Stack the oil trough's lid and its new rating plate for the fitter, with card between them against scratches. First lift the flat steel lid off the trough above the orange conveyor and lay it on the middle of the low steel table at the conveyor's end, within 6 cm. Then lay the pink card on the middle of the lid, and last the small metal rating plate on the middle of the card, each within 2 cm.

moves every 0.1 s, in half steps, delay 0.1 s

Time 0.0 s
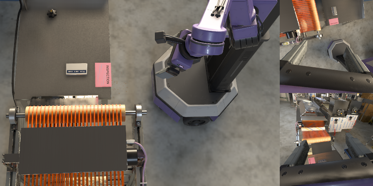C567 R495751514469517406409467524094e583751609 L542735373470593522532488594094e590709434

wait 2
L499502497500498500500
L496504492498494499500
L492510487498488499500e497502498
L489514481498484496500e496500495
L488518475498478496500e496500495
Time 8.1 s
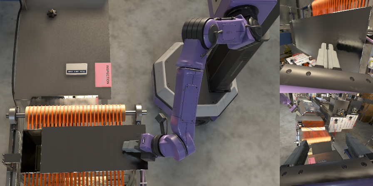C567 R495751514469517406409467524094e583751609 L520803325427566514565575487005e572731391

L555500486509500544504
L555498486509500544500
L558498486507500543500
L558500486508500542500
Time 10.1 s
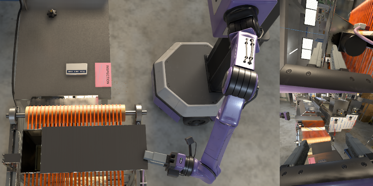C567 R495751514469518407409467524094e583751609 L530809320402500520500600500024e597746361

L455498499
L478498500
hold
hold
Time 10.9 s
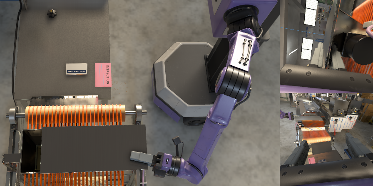C567 R495751514469518406409467524094e583751609 L523809319402500520500600500008e594747362

hold
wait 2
L500476500501500506500
L500454507500500510500e514476505
L496438538502500516500
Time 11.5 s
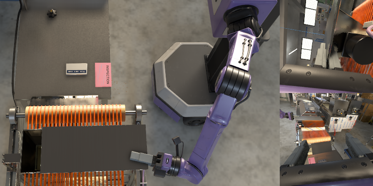C567 R495751513469518407409467524094e583751609 L523807319402501520501600500009e594745363

L492440576502500518500
L490458611
L488474625500502510500
L486488631
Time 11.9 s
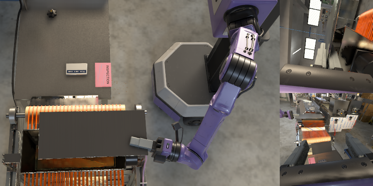C567 R495751514469518406409467524094e583751609 L521800335402495518495600500009e595733369

L484496631e485466536
L482504630e479476534
L482512630
L479524628
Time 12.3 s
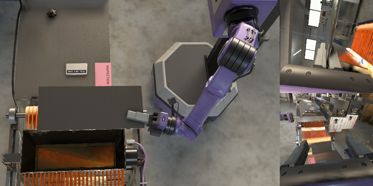C567 R495751514469518407409467524094e583751609 L518801358402495518495600500009e591727376

L478532625
L476542621
L476546617
L475552616
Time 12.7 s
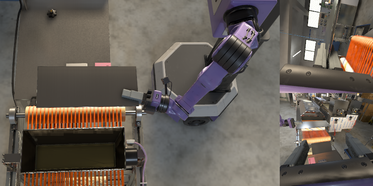C567 R495751514469518407409467524094e583751609 L513809380402495518495600500009e588730376

L473554612
L472560609
L472562606
L474564606
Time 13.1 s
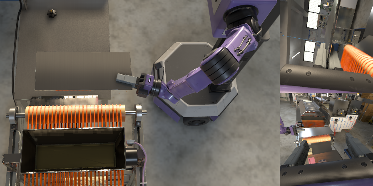C567 R495751514469518407409467524094e583751609 L508820399402495519495600500009e581743371

L474564606
L476564607
L477562610
L482560613
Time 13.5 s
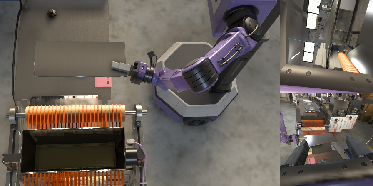C567 R495751514469518407409467524094e583751609 L503833418402495518495600500009e569759374

L486558614
L491554617
L495550618
L504542623
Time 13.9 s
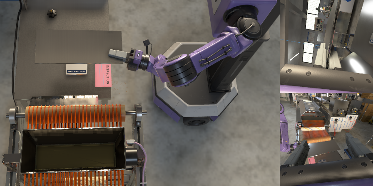C567 R495751514469518407409467524094e583751609 L501844439402495519495600500009e558774386

L511534623
L520528624
L524522622
L524518608
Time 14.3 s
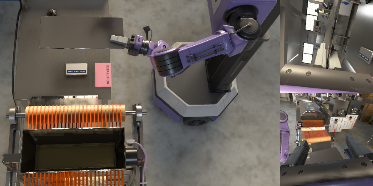C567 R495751514469518407409467524094e583751609 L503850461402495519495600500009e552786400

L519512586
L511504551
hold
L501496503
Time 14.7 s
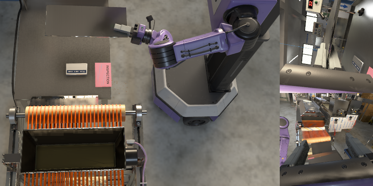C567 R495751514469518406409467524094e583751609 L506852472402495520495600500009e551791408

hold
L500496500502500508500
L500494500503500509500
hold
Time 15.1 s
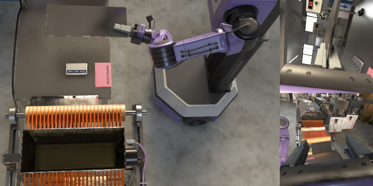C567 R495751514469518406409467524094e583751609 L506852472402494520494600500009e551791408

L500494500502500508500
L500496500502500508500
hold
L500494500502500508500
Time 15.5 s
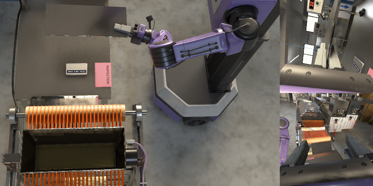C567 R495751514469518406409467524094e583751609 L506852472402493520493600501009e551792408

hold
hold
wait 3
L500492500
hold
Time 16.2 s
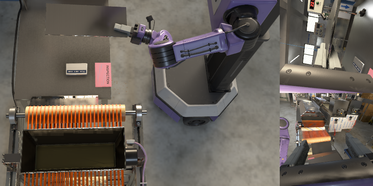C567 R495751514469518406409467524094e583751609 L506852472402493520493600501009e551792408

hold
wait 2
R503506499 L501502498
R503516499e500518500 L501514498e500516500
R503532499e500534500 L500530500e500532500
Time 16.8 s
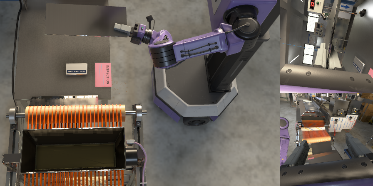C567 R495752514469518406409467524094e583752609 L506853472402493520493600501009e551792409

R502546501e500548500 L500542500e500546500
R500558500e500552500 L499554502e501556503
R502560501e500554500 L500556500e501558503
R503556499e500554500 L500552500e500556500
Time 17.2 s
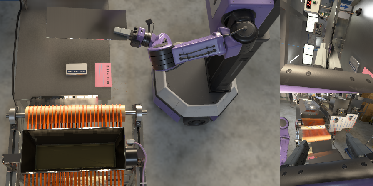C567 R495761514469518406409468524094e583761609 L506862472402493520493600501009e551802409

R503552499e500554500 L500548500e501552498
R503548499e500552500 L500542500e501550498
R502548501e500550500 L500544500e500550500
R502546501e500550500 L500542500e500548500
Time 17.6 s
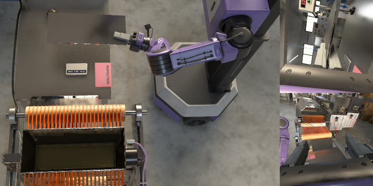C567 R495770514469518406409467524094e583770609 L506871472402493520493600501009e551811409

R502548501e500548500 L500544500e500548500
R501546498e500548500 L500542500e500548500
R501548498e500548500 L500544500e500548500
R501546498e500548500 L500542500e500548500
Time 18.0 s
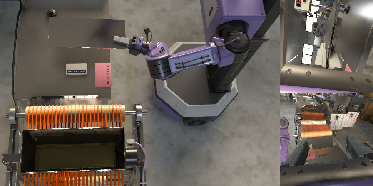C567 R495779514469518406409467524094e583779609 L506880472402493520493600501009e551820409

R502546501e500548500 L500542500e500548500
R502544501e500546500 L500540500e501546498
R503536499e501542498 L500534500e499540497
R503524499e501532498 L500520500e498530496
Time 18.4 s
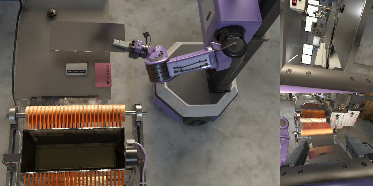C567 R495788514469518406409467524094e583787609 L506888472402493520493600501009e551828409

Le499516497
hold
R503498499
L502498501502500508500
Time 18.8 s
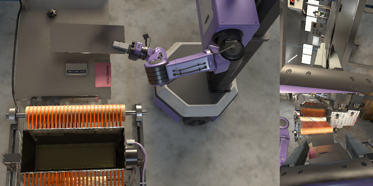C567 R495790514469517406409467524094e583790609 L506890472402493520493600501009e551829408

L500498500
hold
L500502500501500506500
L500520500
